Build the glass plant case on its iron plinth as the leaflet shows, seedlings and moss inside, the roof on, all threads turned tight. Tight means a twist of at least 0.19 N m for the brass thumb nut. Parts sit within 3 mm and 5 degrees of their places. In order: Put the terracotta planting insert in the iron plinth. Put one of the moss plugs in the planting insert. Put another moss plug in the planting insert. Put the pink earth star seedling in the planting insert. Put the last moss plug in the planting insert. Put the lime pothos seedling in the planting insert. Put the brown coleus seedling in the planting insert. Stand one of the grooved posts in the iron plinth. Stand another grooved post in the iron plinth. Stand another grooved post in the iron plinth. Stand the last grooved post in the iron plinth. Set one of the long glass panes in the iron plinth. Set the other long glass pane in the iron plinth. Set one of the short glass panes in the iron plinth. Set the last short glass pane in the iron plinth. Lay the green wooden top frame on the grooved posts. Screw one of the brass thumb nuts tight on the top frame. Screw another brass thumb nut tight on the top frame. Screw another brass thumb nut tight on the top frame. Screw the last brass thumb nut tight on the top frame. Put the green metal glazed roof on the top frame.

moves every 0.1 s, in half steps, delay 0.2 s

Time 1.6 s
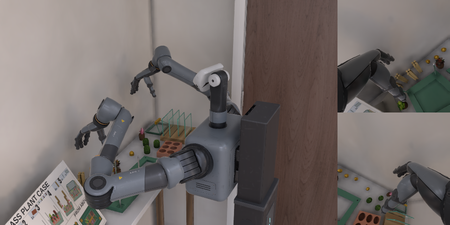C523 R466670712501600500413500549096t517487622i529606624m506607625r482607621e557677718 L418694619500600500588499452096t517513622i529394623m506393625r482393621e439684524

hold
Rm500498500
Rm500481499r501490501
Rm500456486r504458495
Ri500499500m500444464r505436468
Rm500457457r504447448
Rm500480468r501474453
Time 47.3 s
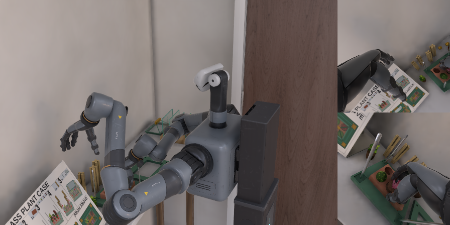C523 R444738619499600501401499517042t516518624i526576624m506576625r487540566e512704693 L418672574500600500588500452096t517513622i529394623m506393625r482393621e460678493

R503412519
R506410537e503458521
R509416559501502499500
R512430580
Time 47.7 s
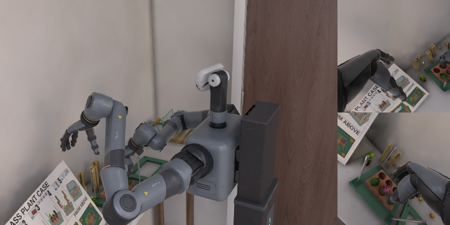C523 R444722621499600501401499517042t516518624i526576624m506576625r487540566e511697696 L418672574500600500588500452096t517513622i529394623m506393625r482393621e460678493

R514452594500502500500
R517474603
R518494607499502499500
R518512610
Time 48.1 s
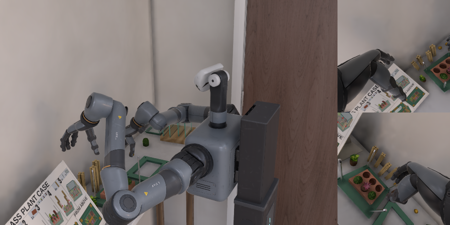C523 R447709640499600501402499518042t516518624i526576624m506576625r487540566e523694706 L418672574500600500588500452096t517513622i529394623m506393625r482393621e460678493

R518526607500502500500
R518534607e602498530
R518536607500502500500
R516534609500504500500
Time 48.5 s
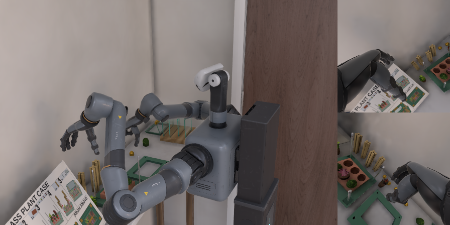C523 R451712663500600500402500519042t516518624i526576624m506576625r487540566e545695714 L418672574500600500588500452096t517513622i529394623m506393625r482393621e460678493

R515534607
R516536606
R518536607500502500500
R516534609
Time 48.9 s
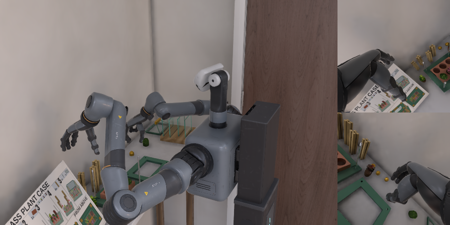C523 R455720687500600500402500521042t516518624i526576624m506576625r487540566e563693716 L418672574500600500588500452096t517513622i529394623m506393625r482393621e460678493

R516534609500504500500
R518536607e536480498
R516534606
R515532604
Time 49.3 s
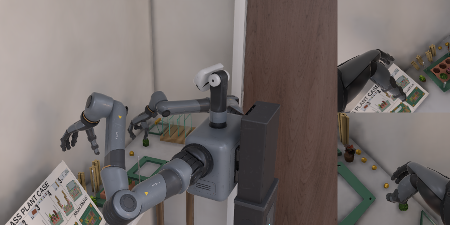C523 R459728711500600499403500522042t516518624i526576624m506576625r487540566e573689716 L418672574500600500588500452096t517513622i529394623m506393625r482393621e460678493

R513528590501502501500
R513524572501504499500
R507514544
R502506517
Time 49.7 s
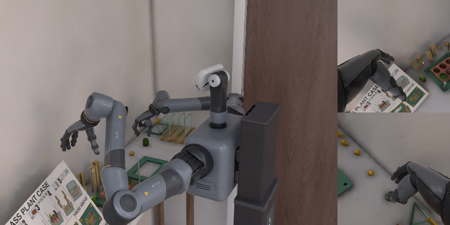C523 R463735734500600500403500524042t516518624i526576624m506576625r487540566e576689716 L418672575500600500588500452096t517513622i529394623m506393625r482393621e460678493

R501502501501500501500
hold
hold
R501510499
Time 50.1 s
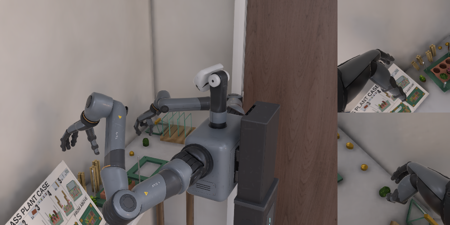C523 R464736736500600500403500524042t516518624i526576624m506576625r487540566e576689715 L418672574500600500588500452096t517513622i529394623m506393625r482393621e460678493

R504524499
R504536499
R503540500
R501534499
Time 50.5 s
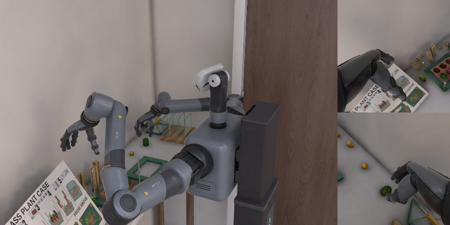C523 R464739736500600500403500524042t516518624i526576624m506576625r487540566e576691715 L418672574500600500588500452096t517513622i529394623m506393625r482393621e460678493

R500524500
R500512500
hold
hold
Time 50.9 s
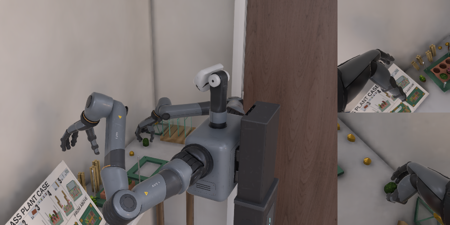C523 R464746736500600500403500524042t516518624i526576624m506576625r487540566e576693715 L418672574500600500588500452096t517513622i529394623m506393625r482393621e460678493

hold
Rt500505500i500496500m500495500
hold
Rt500505500i500496500m500495500
Rt500505500i500496500m500495500
